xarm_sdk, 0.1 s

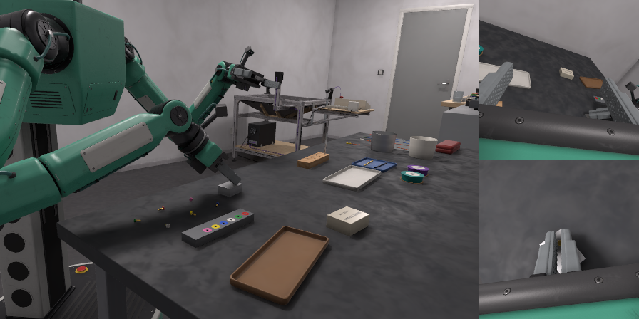R 532 -224 836, 64 34 -69, 46 -89 0, 6. L 598 92 1056, 58 -81 -7, -77 -58 26, 110. Camera 565 -990 1081, -3 97 -25, 100 4 4
right.set_servo_cartesian([532.4, -224.3, 835.5, -180.0, -46.7, 27.6])
right.set_gripper_position(49)
left.set_servo_cartesian([597.7, 92.3, 1056.1, 105.3, -74.2, 20.7])
left.set_gripper_position(850)

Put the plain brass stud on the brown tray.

right.set_servo_cartesian([532.7, -224.1, 835.6, -179.9, -46.7, 27.6])
right.set_gripper_position(28)
left.set_servo_cartesian([598.0, 92.5, 1056.0, 105.1, -74.2, 20.9])
